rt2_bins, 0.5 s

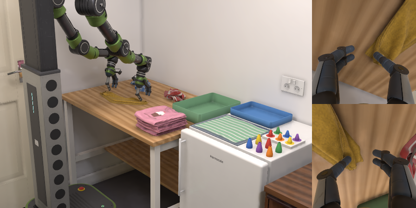R 606 26 44, 31 6 -95, 94 14 31, 50, tips 0 -39 146, 12 28 146, -12 28 146. L 543 327 45, 6 2 -100, -90 -42 -7, 44, tips 0 31 145, 12 -30 147, -12 -30 146. Base. Camera -1068 -2205 956, 59 74 -33, 78 -62 0

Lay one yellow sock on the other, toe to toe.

0 118 126 147 129 157 46 174 128 135 127 128 128 128 128 128 128 114 129 148 124 97 202 166 128 128 128 128 128 128 128 128 128 128 128 128
